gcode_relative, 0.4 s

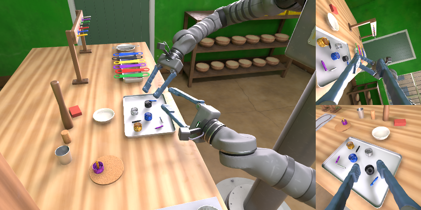R 546 -305 866, 69 38 -62, 48 -87 0, 43. L 538 -127 944, 30 -95 0, -42 -14 90, 43. Camera 747 346 1308, -27 -76 -60, -95 32 2

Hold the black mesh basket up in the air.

T1 G91 G1 X10.9 Y6.1 Z-23.0
T2 G91 G1 X0.0 Y0.1 Z0.0
